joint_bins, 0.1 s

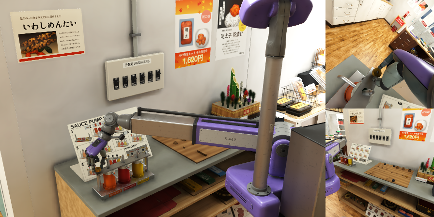R joints -53 91 258 32 -73 -63, 436 692 145, 0 0 -100, -36 93 0, 9, tips 15 28 122, 15 68 123, 6 36 87, -9 31 78, -18 32 70. Torso joints 630. Base. Camera -859 899 925, 86 -35 -36, -38 -92 0

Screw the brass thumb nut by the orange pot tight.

126 128 119 116 142 157 0 129 133 125 129 122 126 128 128 128 128 128 128 129 128 127 128 128 128 128
